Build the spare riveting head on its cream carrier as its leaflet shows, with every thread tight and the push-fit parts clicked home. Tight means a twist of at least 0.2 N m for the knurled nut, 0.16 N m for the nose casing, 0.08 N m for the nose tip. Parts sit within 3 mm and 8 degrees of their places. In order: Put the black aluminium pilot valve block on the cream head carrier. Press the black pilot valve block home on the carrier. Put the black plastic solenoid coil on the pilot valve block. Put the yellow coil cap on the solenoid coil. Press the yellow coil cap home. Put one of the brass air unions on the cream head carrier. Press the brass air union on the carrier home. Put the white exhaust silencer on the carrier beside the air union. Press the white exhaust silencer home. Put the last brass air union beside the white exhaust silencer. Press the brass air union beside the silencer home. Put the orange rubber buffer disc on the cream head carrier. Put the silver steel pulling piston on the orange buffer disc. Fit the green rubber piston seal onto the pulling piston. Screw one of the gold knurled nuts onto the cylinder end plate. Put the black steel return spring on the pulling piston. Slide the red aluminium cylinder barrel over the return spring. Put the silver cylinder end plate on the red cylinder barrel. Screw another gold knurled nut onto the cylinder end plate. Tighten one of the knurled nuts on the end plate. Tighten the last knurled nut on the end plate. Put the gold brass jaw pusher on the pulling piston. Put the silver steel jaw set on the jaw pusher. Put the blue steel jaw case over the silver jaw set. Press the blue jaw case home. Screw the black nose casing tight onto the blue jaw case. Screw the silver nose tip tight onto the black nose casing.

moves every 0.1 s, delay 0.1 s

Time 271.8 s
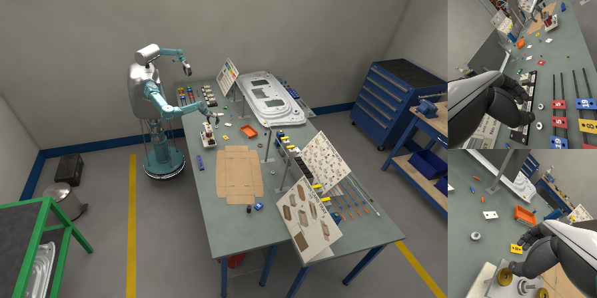C544 R483834675500600500600500509036t516526623i524577626m506576625e402773628 L415809853501600499420501561028t515475625i524432626m506432625e326763883

R487502496t497490501
Rt500488502
Rt502489501
Rt503492501
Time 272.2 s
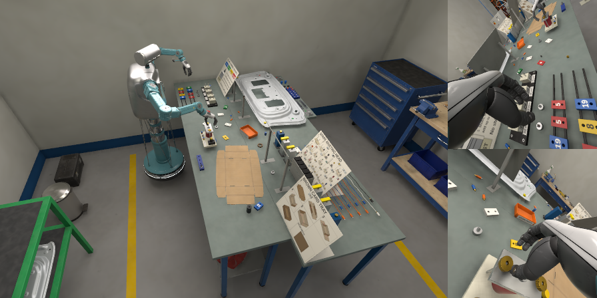C544 R480834674500600500600500509044t511517624i524577626m506576625e399772626 L414809853501600499420501561028t515475625i524432626m506432625e326763883

Rt504494501
Rt505497501
R497500503t505500500
R494500504t505502500
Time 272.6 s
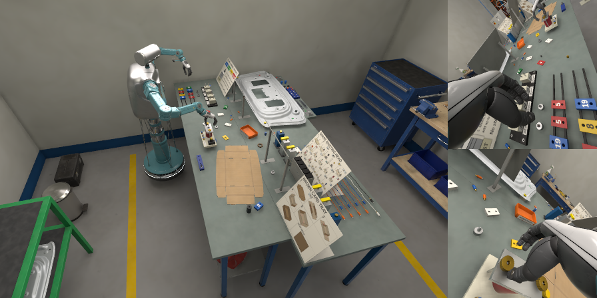C544 R479834674499600500600501510050t513511625i524577626m506576625e399772626 L414809853501600499420501561028t515475625i524432626m506432625e326763883

R493500506t505504500
R495500509t505504500
R499500512t504505500
R503500514t504506499
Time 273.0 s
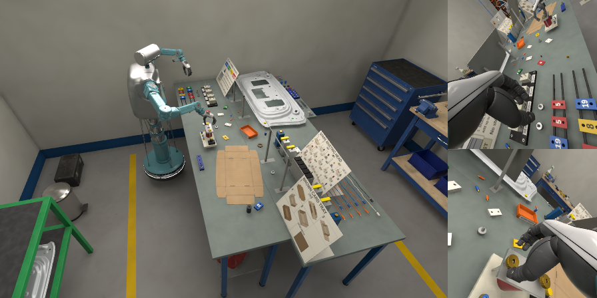C544 R477834677499600500600501509049t514512625i524576626m506576625e399772626 L414809853501600499420501561028t515475625i524432626m506432625e327763883

R507499513t504507499
R510499510t504509499
R514500504t501510499
R516500499t499509499
